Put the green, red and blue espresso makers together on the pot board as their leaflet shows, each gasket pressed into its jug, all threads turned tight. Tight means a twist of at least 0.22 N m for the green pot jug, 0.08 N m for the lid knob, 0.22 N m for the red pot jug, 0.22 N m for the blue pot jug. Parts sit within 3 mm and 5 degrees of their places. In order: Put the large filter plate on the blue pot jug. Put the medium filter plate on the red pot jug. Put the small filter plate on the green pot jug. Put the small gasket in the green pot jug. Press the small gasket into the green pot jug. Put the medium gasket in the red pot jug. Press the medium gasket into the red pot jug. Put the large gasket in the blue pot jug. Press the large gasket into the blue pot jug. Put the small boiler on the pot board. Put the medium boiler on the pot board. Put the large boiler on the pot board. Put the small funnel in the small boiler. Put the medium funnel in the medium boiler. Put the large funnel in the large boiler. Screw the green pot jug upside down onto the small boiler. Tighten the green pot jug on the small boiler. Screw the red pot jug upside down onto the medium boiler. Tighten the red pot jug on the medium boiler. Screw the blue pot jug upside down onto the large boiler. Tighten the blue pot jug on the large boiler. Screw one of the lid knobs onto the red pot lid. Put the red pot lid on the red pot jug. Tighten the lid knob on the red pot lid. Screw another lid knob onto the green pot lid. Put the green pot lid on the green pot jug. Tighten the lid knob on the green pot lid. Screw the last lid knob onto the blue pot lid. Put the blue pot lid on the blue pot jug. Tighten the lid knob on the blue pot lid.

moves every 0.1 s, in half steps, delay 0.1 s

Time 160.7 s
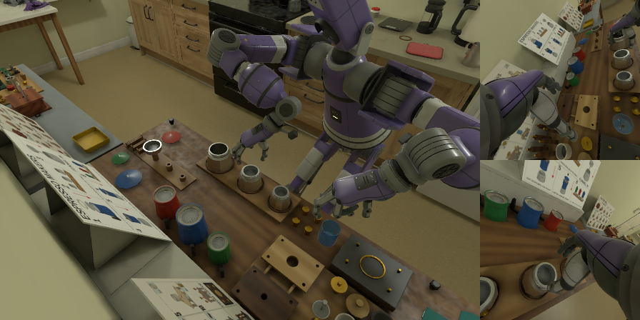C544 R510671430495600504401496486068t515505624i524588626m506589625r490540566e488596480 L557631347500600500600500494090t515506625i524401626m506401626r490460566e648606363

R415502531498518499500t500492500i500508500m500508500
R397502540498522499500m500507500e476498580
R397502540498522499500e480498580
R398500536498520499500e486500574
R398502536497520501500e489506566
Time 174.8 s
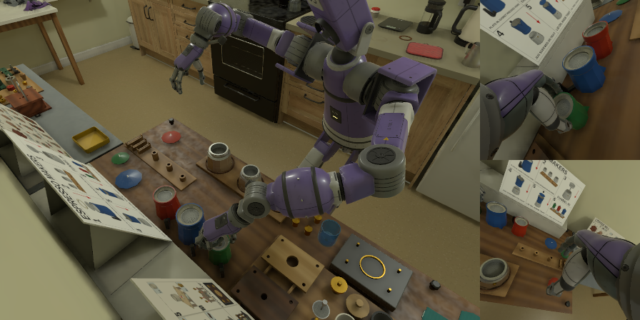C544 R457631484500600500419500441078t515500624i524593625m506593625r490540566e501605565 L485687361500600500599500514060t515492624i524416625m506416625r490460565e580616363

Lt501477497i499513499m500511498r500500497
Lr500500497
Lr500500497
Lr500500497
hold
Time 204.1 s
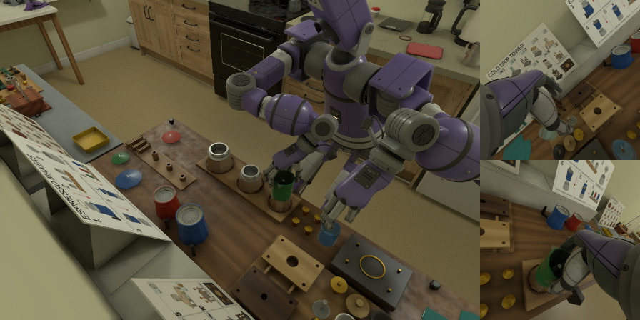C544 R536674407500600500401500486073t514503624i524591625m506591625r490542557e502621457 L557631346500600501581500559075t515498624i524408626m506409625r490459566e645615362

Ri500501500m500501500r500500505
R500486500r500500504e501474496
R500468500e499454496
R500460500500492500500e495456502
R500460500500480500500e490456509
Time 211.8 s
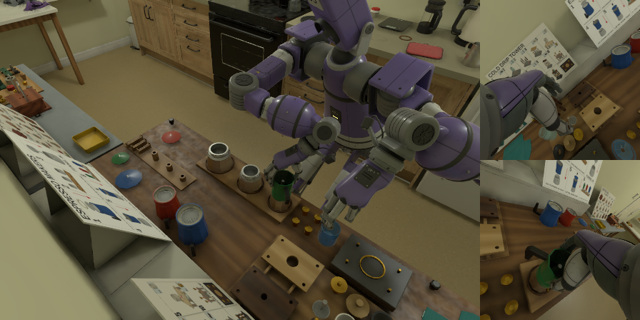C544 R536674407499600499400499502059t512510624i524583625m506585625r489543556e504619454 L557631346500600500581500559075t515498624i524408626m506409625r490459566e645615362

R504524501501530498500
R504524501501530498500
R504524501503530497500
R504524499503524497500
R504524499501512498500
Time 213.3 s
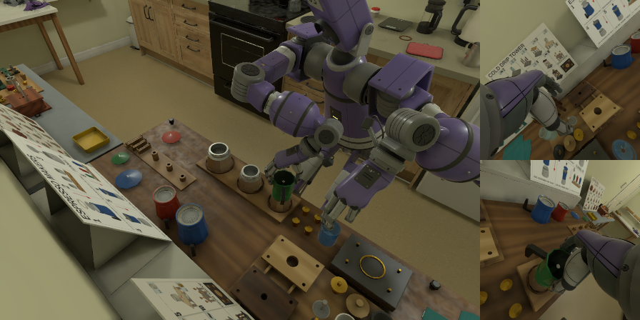C544 R536673407500600500400500505066t511507624i525587625m507588625r489543556e505611453 L557631346499600501581500559075t515498624i524408626m506409625r490459566e645615361

R502500501500446500500t504489500i499512500m499510500
R502500501500480500500t504494501i499506500m499505500r501499506
Rt502500501i499499500m499500500r501499505
Rm500498500r501499505
hold
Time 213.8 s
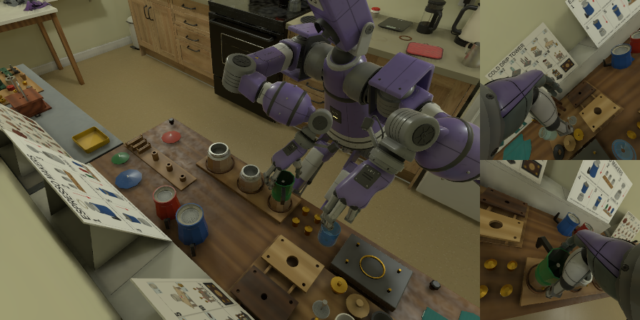C544 R536673408501600501407501463087t514496624i524598626m506598625r490541562e500606459 L557631346500600501581500559075t515498624i524408626m506409625r490459566e645615362

hold
R498502499
R498504499
hold
hold
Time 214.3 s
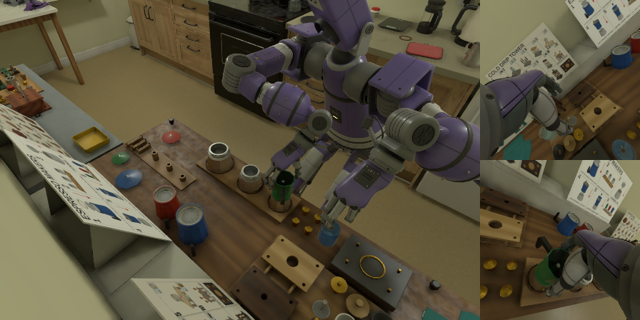C544 R536673408501600501407501464083t515498625i524596626m506596625r490540566e500607459 L557631346500600501581500559075t515498624i524408626m506409625r490459566e645615362

hold
Rt500504500i500496500m500495500
hold
Ri500496500m500495500
Rt500503500i500496500m500495500
Rt500503500i500496500m500495500
Rt500503500i500496500m500495500
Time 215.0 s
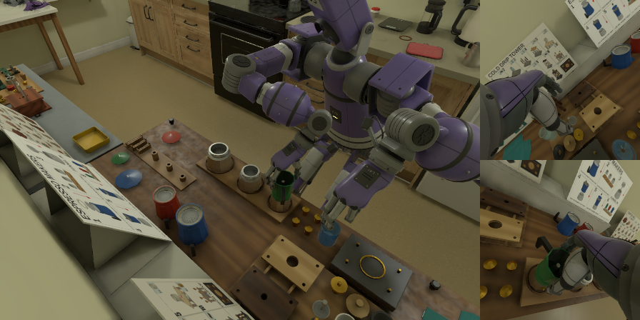C544 R536673408501600501407501464074t515502625i524591626m506590625r490540566e500607459 L557631346500600501581500559075t515498624i524408626m506409625r490459566e645615362

Rt500503500i500496500m500500499
Rt500503500i500496500m500501500
Rt500503500i500501500m500501500
Rt500504500i500501500
hold
Rt500504500
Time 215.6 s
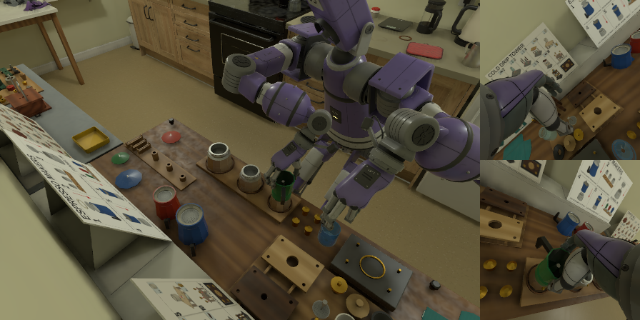C544 R536673408501600501407501464066t515507625i524588626m506589625r490540566e500607459 L557631346500600501581500559075t515498624i524408626m506409625r490459566e645615362

hold
R500502500t500499500
R500504500t501507500i500496500m500495500r500500499
R500504500t501516499i499491500m500491499r500500497
R500506500t502523497i499488500m500488499
Rr500500497
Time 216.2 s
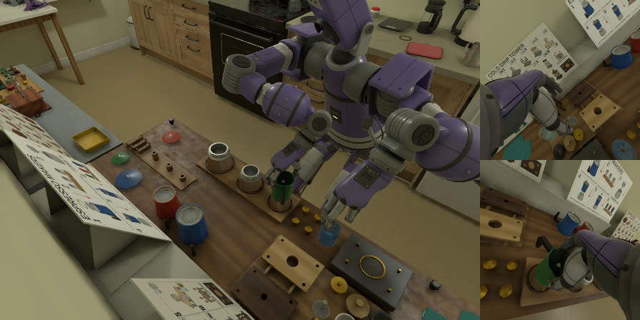C544 R536674408501600501407501464061t515511625i524587625m506587625r491540564e500607459 L557631346500600501581500559075t515498624i524408626m506409625r490459566e645615362

Rt502523496i499487499m500488498r500500497
hold
R500506500500504500500r500500497
R500504500501508498500r500500497
R502504501501510498500
Rt503524497r499501498
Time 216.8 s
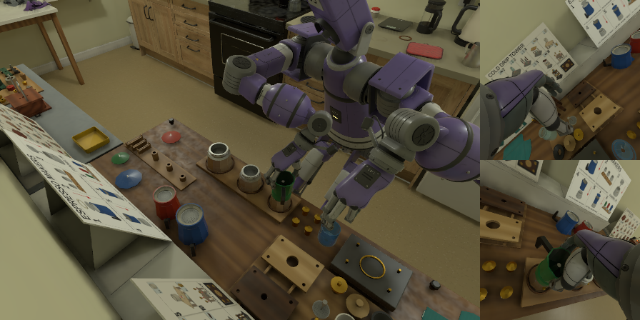C544 R536674408501600500406501466060t514511624i524586625m506586625r491540559e500607458 L557631346500600501581500559075t515498624i524408626m506409625r490459566e645615362

hold
hold
R500508500502506501500t506536492i498482498m499482497r500501499
R500512500502518501500t507544487i498477497m499478495
R502516501501528498500t508545486m499478495r500501499
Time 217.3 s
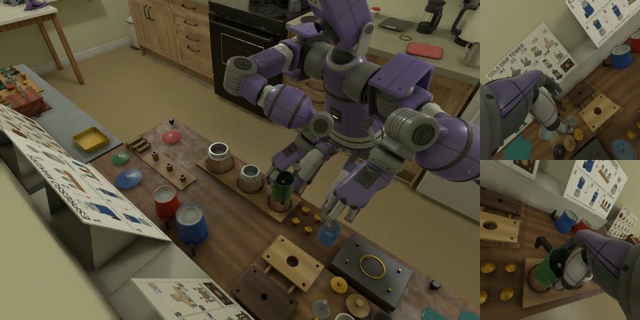C544 R536674407501600500405501470059t512511624i524585625m506586625r490542557e501608457 L557631346500600500581500559075t515498624i524408626m506409625r490459566e645615362

R499520502501530498500t510547485i497475496m500476494r500501499
R499520502503530499500t508546486
R499522502503530499500
R499522502503530499500
R501522503503530499500
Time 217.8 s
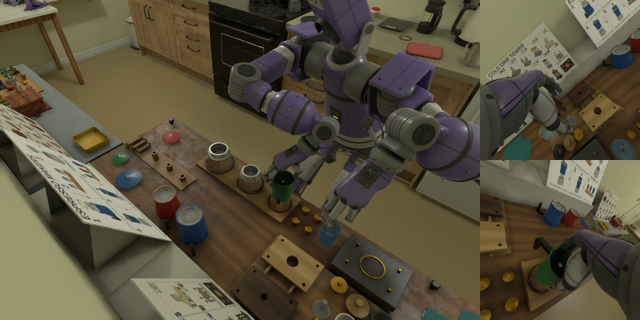C544 R536674407501600499400501495057t508513624i525584625m507585625r490543556e504612454 L557631346500600500581500559075t515498624i524408626m506409625r490459566e645615362

R501522503503532499500
R499522502503532499500
R501524504503528499500
R501522504503520499500
R499500497500492500500
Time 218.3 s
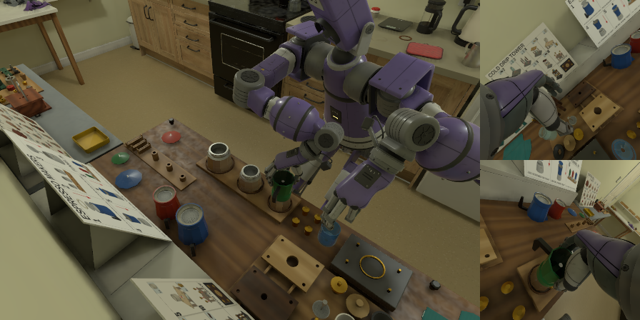C544 R536675407500600499402500522056t504513623i526584625m508586624r490543556e507615451 L557631346500600500581500559075t515498624i524408626m506409625r490459566e645615362

hold
Rt511546486
hold
hold
R500500500500500500500
Rt509546486i497476497m500476495
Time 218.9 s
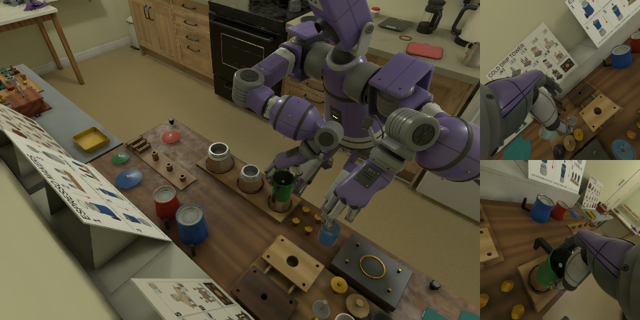C544 R536674407500600499401500516057t507513623i525584625m506586625r490543556e507615452 L557631346500600500581500559075t515498624i524408626m506409625r490459566e645615362

hold
hold
R500500500t507545486
hold
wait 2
Rt506537491i498480498m500480496
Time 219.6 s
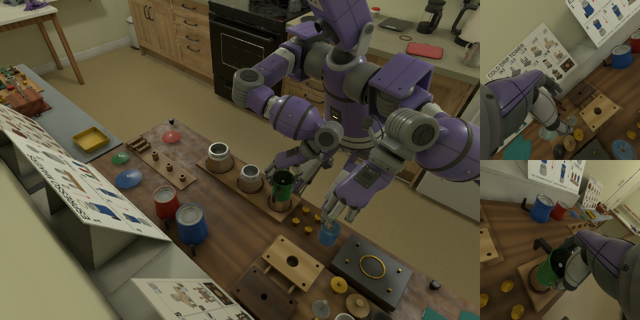C544 R536674407500600499401500517057t506513623i525585625m506586625r490543556e507615452 L557631346500600501581500559075t515498624i524408626m506409625r490459566e645615362

Rt502515499i499492500m500492499
Rt500499500i500501500m500501500
Rt500499500i499501500
Rt500499500i499502500m500502500
Rt500499500i500502500m500502500
Rt502495500i500505500m500504500r500500501
Rt506488500i499510500m500510500r500499505
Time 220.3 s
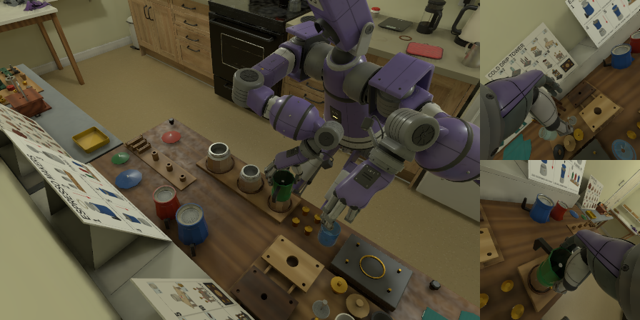C544 R536674407500600499401500516063t505510623i525587625m506589625r490543556e507615452 L557631346500600501581500559075t515498624i524408626m506409625r490459566e645615362

Rt507487501i499511500m500511500
Rt506491501i499506500m500507500r500499505
Rt504497501i499500500m500501500r500499505
Ri499497500m500497500
Rt502501500m500496500r500499504
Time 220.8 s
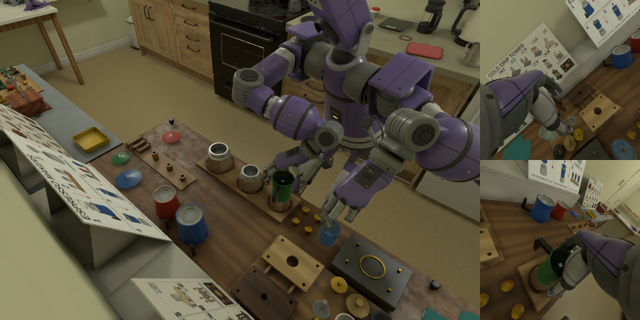C544 R536674407500600499401500516087t512497624i524599625m506600625r490542561e507615452 L557631346500600501581500559075t515498624i524408626m506409625r490459566e645615362

hold
R500498500
R500480500500502500500e500482500
R499458497e500462500
R499448497e499450502
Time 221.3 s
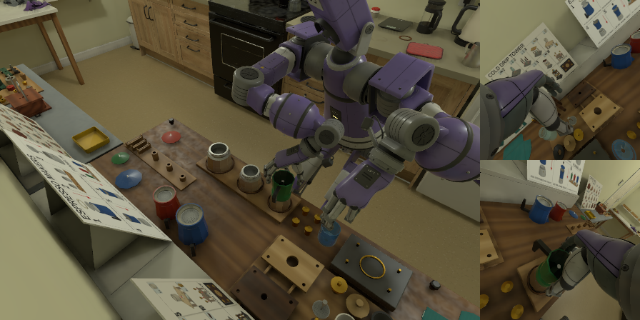C544 R536671407500600499402500517083t515498624i524596625m506596625r490540566e507613452 L557631346500600501581500559075t515498624i524408626m506409625r490459566e645615362

R500446500e501450503
R500454500e501460504 L500500500
R500468500e501470504
R500484500
R500494500
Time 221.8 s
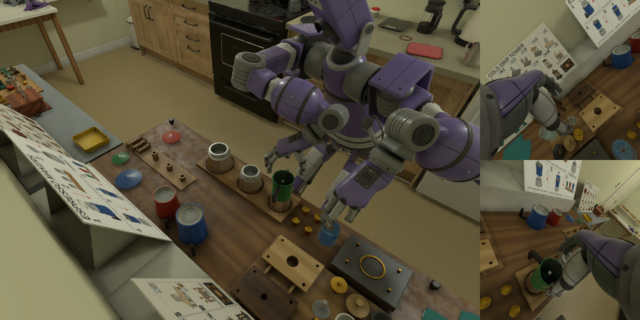C544 R536659407500600499402500517083t515498624i524596625m506596625r490540566e507602452 L557631346500600501581500559075t515498624i524408626m506409625r490459566e645615362

hold
hold
R450502497500480500500t500498500i500502500m500502500
R398504495500460500500t500497500i500503500m500503500e440462568
R378504497500452500500e433458587
R381506496500452500500e436480590
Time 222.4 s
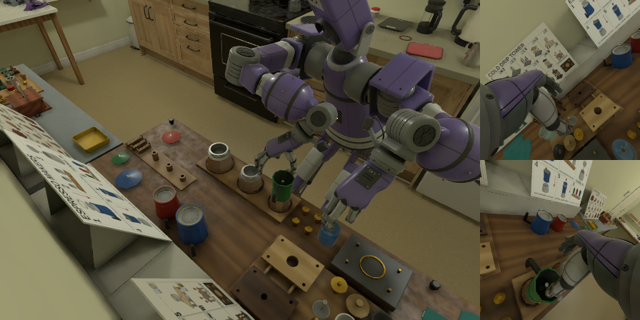C544 R525660406500600500400500503087t515496624i524598625m506597625r490540566e501598459 L557631346499600501581500559075t515498624i524408626m506409625r490459566e645615362

R383512494500452500500e438506590
R383514494500452500500e444522591
R380518498500452500500e454526588 Le500500500
R378518497497452501500e464522583
R381516496497454501500e475518572
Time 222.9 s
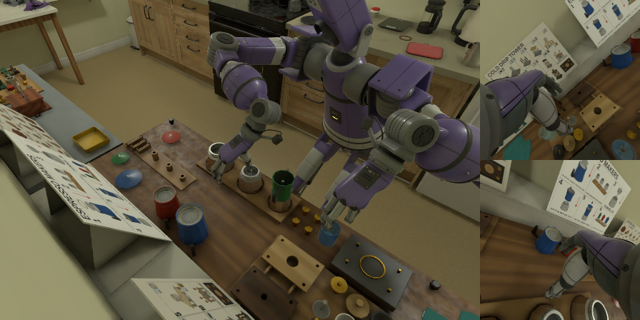C544 R493663405501600501409501458089t515495624i524599625m506599625r490540566e486599483 L557631346500600501581500559075t515498624i524408626m506409625r490459566e645615361

R382520496498454499500e481528555
R379518495498452499500e486526544
R381520496497452501500
R387516496497456501500
R395516497497460501500
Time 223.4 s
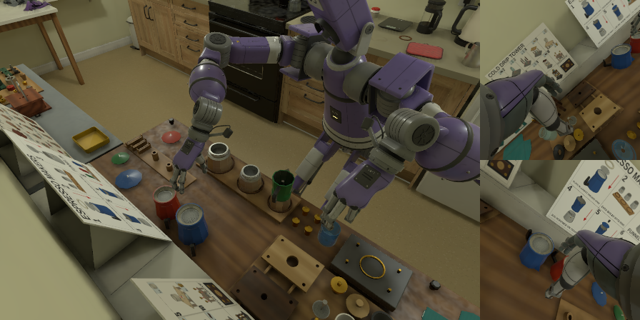C544 R460668403501600501437501422089t515495624i524599625m506599625r490540566e481605496 L557631346499600500581500559075t515498624i524408626m506409625r490459566e645614362

R411512494497464501500
R425512495499472502500
R455508497499482502500
hold
hold
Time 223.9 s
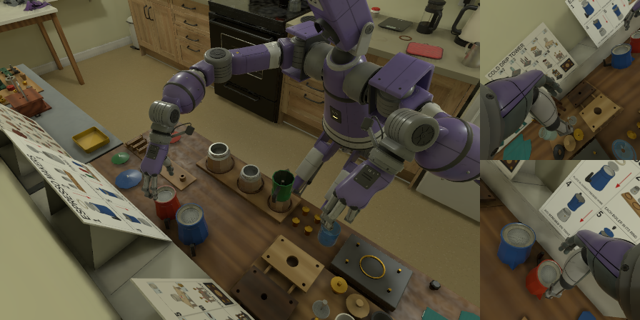C544 R439671402501600500462501407089t515495624i524599625m506599625r490540566e482615489 L557631346500600500581500559075t515498624i524408626m506409625r490459566e645614362

hold
hold
R499528502
R499552502
R499558502
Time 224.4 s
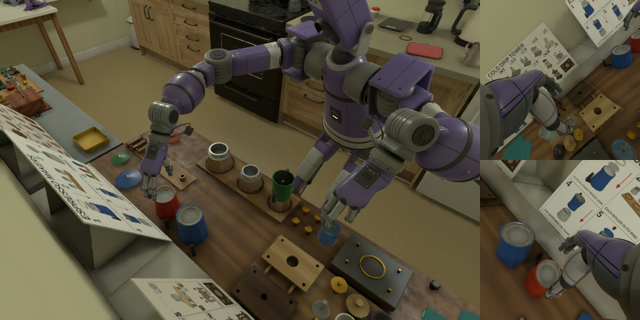C544 R438671402500600500463500407089t515495624i524599625m506599625r490540566e482616489 L557631346500600501581500559075t515498624i524408626m506409625r490459566e645614362

R500544500
R500532500
R500520500
R500508500
hold
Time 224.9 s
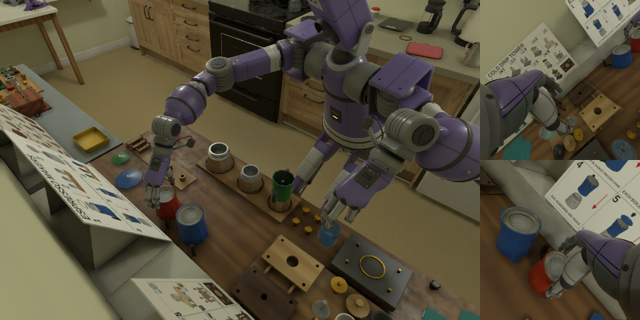C544 R438684403500600500463500407089t515495624i524599625m506599625r490540566e483623488 L557631346500600501581500559075t515498624i524408626m506409625r490459566e645614362

hold
Rt500505500i500495500m500495500
hold
Ri500495500m500495500
Rt500504500i500495500m500495500
Rt500505500i500495500m500495500
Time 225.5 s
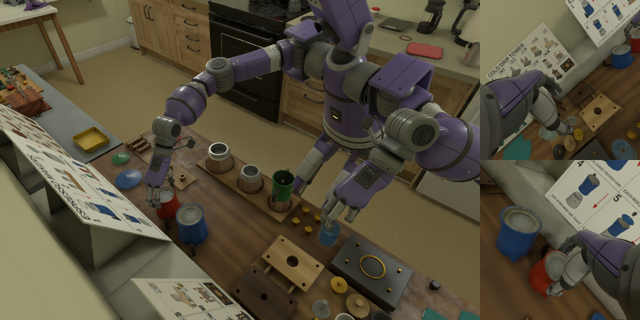C544 R438684403500600500463500407079t515500624i524594625m506594625r490540566e483623488 L557631346500600501581500559075t515498624i524408626m506409625r490459566e645614362

Ri500495500m500495500
Rt500504500i501500500m500495500
Rt500501500i500499500m500499500
Rt500509500i500495500m500496499r500500499
Rt501518500i499490500m500492499r500500497
Rt501523499i499488500m500489499
Rr500500497
Rt501523498i499487500m500488499r500500497
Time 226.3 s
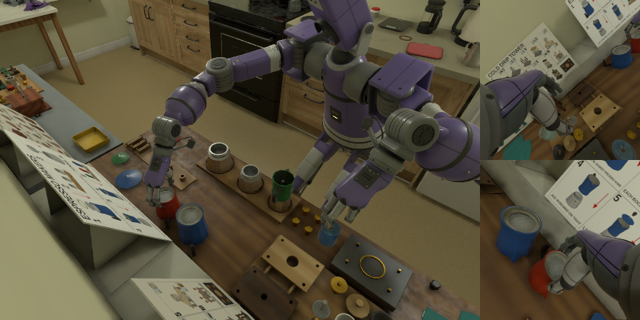C544 R438684403500600500462500407069t515505625i524589625m506589625r490541564e483623488 L557631346500600501581500559075t515498624i524408626m506409625r490459566e645614362

hold
Rr500500497
hold
Rr500501497
R500488500t503535495i499481499m500483497e497486501 L489488507508502507500t500505500i500495500m500495500
R500466500t504546490i498476498m499477495r500501498 L471470522526504518500t500511500i500489500m500489500
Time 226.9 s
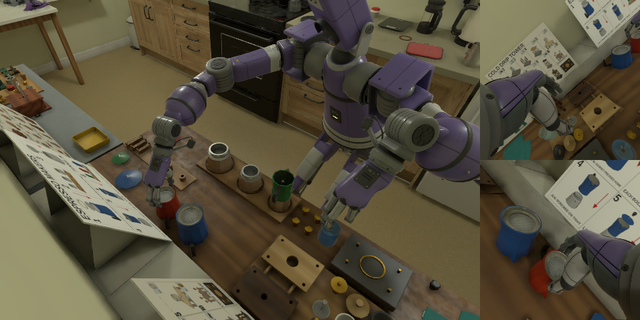C544 R438684403500600500462500407068t515505624i524589625m506588625r490541559e483623488 L557631346500600501581500559075t515498624i524408626m506409625r490459566e645614362

R502442501497506497500t504547489i498475497r500501498 L457458531536504525500t500512499i500488499m500487500
R508428503493512495500t504548488i498474497m499476495 L453454532539504529500t500508499i500492499
R517416506489526490500m500476495r500501499 L454454533538506530500
R526400509481544481500e489438555 L454454534537506532500
R534404512478552473500e494440559 L454458534536504530500
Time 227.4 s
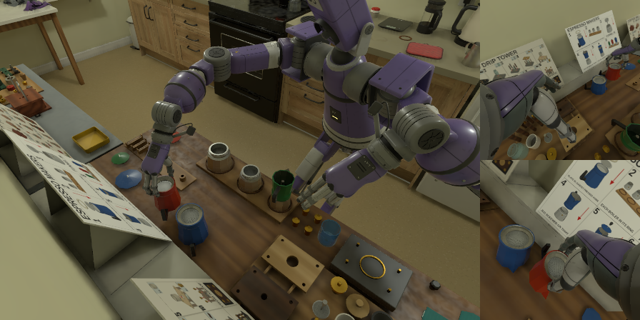C544 R440669403504600495452497412067t515506625i524588625m506588625r490542556e481613494 L545620355478592531583502555096t515511623i524396625m506395625r490459566e639617359

R538414513475556468500e496448552 L454456534538504530500
R536428513479558463500 L454458534537504532500
R536430513481558459500 L452458534537504532500
R538432512484554456500 L452458534535504532500
R538432512487554453500 L451458536535502532500
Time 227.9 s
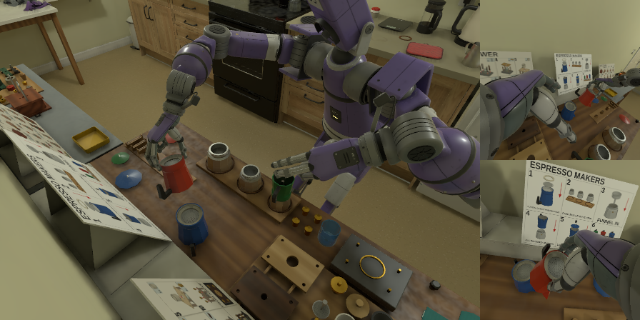C544 R451646406524592468414504448067t515506625i524588625m506588625r490543556e480600507 L531607366456566561584507553096t515511623i524395624m506395625r490459566e634621358

R538434513488550449500 L451460538537502532500
R538434512491548448500e507470511 L451460538537502534500
R536434511494544445500e508468503 L451460536535502534500
R538434512495542441500 L451460538537500532500
R538436512496538439500 L456466535532500528500
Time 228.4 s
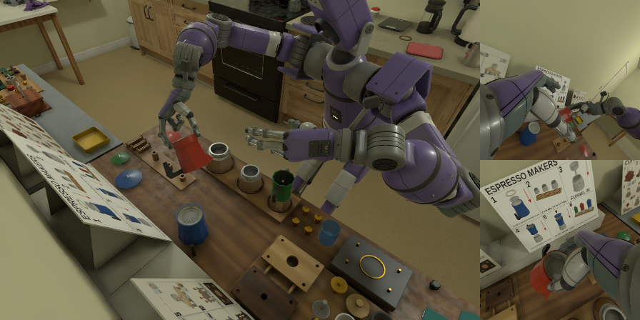C544 R462627408542571443411544490067t515506625i524588625m506588625r490543556e482592511 L517594376443526578582515555096t515511623i524395624m506395625r490459566e625630358

R538434512497536437500 L465474528524500523500
R537434509499532436500 L479484516516500514500
R540434508500528434500 L491492507
R542434508501522432500e503490492 L499498502501500503500
R540434508501518430500e503494492
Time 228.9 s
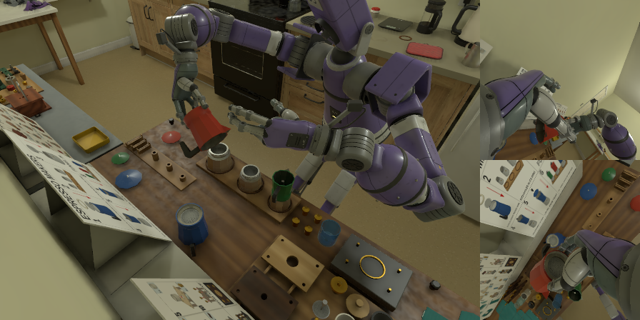C544 R473609411553542426451586514067t515506625i524588625m506588625r490543556e483589511 L509587382441500581580518558096t515511623i524395624m506395625r490459566e617636359

R540434508502516429500e501500492
R540436508503512427500e499506491
R533442508502506435500e497510490
R526454505501502449500e497508490
R516472502501500468500
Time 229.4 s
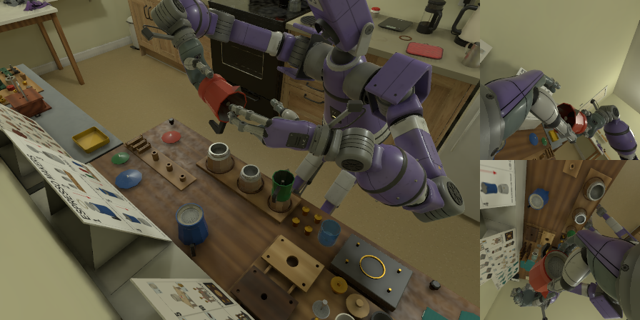C544 R484590413558508419514597520067t515506625i524589625m506588625r490543556e483589510 L509587382441500581580518558096t515511623i524395624m506395625r490459566e617636359

R508488501
hold
L500500500
hold
R500500500499500497500
hold
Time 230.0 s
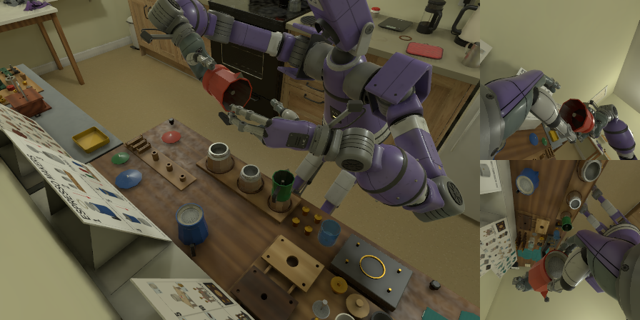C544 R486586413559500419527594520067t515506625i524589625m506588625r490543556e483589509 L509587382441500581580518558096t515511623i524395624m506395625r490459566e617636359

hold
L482500521
L464500542501500503500e469492497
L458500551e465492498
L462500546e464496500
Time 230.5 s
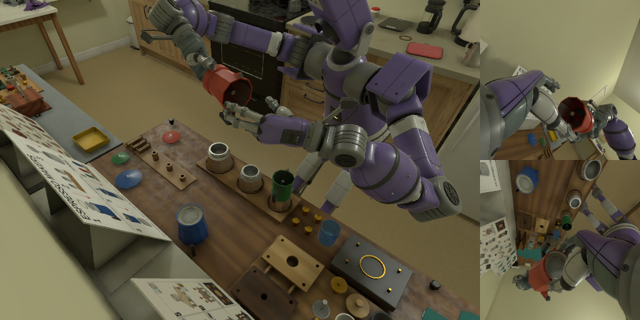C544 R486586413559500419528594520067t515506625i524589625m506588625r490543556e483589509 L505587387441499581580519558096t515511623i524395624m506395625r490459566e614636359

L471500541502500501500e465498502
L477498534
L483498524
L489500513
L496502505
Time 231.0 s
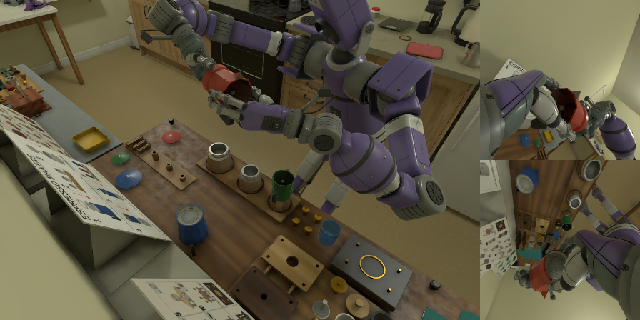C544 R486586413559500419528594520067t515506625i524589625m506588625r490543556e483589509 L497586397442498581580519558096t515511623i524395624m506395625r490459566e605635359

L499500502
hold
hold
Ri497473497m500476495 Lt500498501i500505501m500502500
Lt500496501i500507501m500505500
Lt500495501i500507501
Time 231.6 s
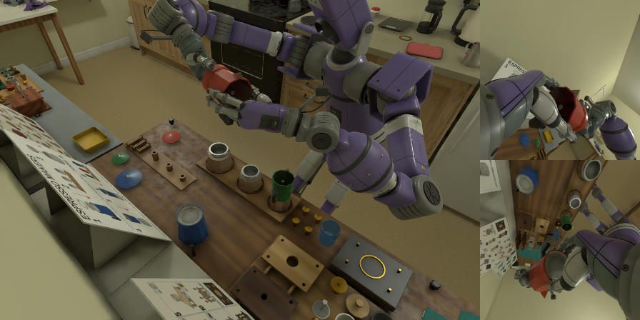C544 R486586413559500419528594520067t515506625i524589625m506588625r490543556e483589509 L497586398442498581579519558096t515511623i524395625m506395625r490459566e604636359

Lt500499500i500505500m500505500
Li500499500m500505500
Lt501500501i500499500m500505500
Lm500505500
Lm500505500
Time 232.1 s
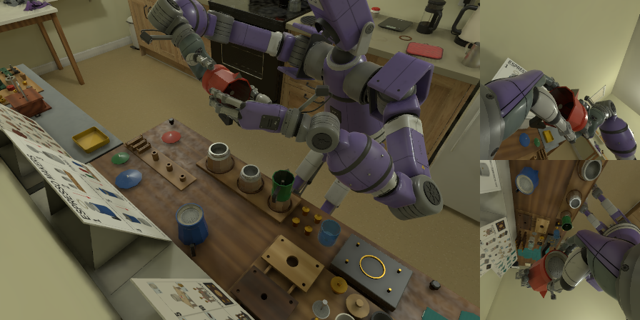C544 R486586413559500419528594520067t516506625i524589625m506588625r490543556e483589509 L497587398442498581580519558094t515511623i524401625m506403625r490459566e604636359

Lt500501500m500505500
Lm500505500
Lm500505500
Rt502547488 Lt500497501i500499500m500499500
Lt500491503i499502501m500501500r500500499
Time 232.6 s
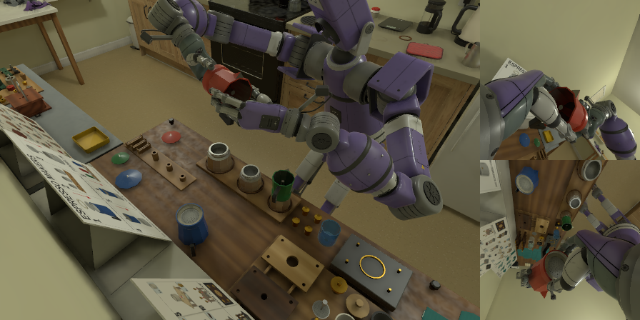C544 R486586413559500419528594520067t516506625i524589625m506588625r490543556e483589509 L497586398441498581579519558091t515511623i524401625m506410625r490459566e604636359

Lt500484504i499506502m500504500r500500497
Lt500482503i499508501m500508499
Li500507501m500510499r500500497
Li500508501m500511499r500500497
L500500500m500512499
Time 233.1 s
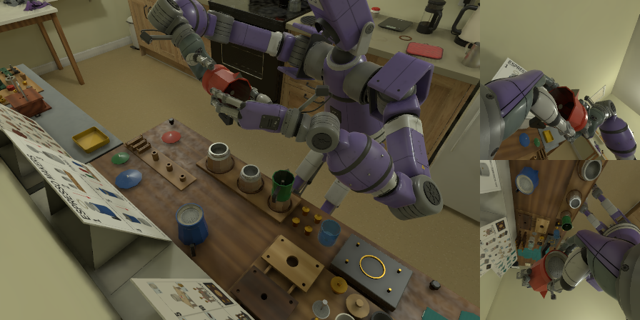C544 R486586413559500419528594520067t515506625i524589625m506588625r490543556e483589509 L497586398442498581580519558082t515503625i523404626m506409625r490459562e604636359

Lr500500497
R500500500t501536494i498480499m501482497 Lt500483502i500508501m500513498
Rt500513499i499493500m500494499 Lt501466501i499516501m500520496r500499497
Rt500499500i500501500m500501500 Lt501456499i499521501m500525495
Rt500499500i500501500
